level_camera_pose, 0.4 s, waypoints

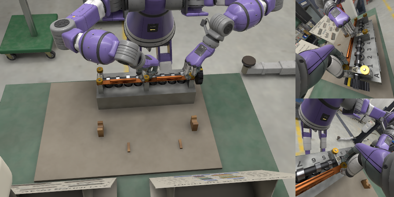R 2 843 838, 0 100 0, 72 0 69, 18, tips 15 31 123, 24 64 125, 6 65 125, -10 40 64. L 188 843 862, 0 100 1, 78 -1 63, 23, tips 15 -29 125, 24 -64 126, 7 -68 126, -10 -40 66. Base. Camera 1001, 1 76 65, 100 -1 0
R501711459500600500572500569018t500500500i500500500m500500500r500500500 L547711466500600501578499563023t500500500i500500500m500500500r500500500 B500500500

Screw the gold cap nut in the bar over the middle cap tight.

R501711460499600500600501501003t501508498i499494498m500494498r500500495 L547711465500600500597500523002t501489497i499505498m499508497r500500497
